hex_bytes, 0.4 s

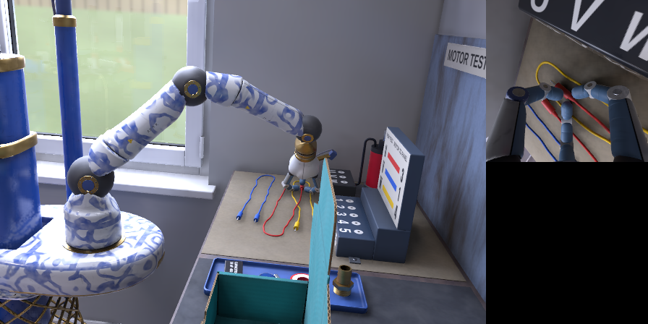R 207 488 1274, 8 86 51, -15 51 -85, 17, tips 0 -15 133, 16 8 134, -14 8 133. Base. Camera 496, 2 31 95, 100 -6 0

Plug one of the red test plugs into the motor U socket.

7FB7FB7FE800800800F3480082E80081980F8018427D17F9800800800
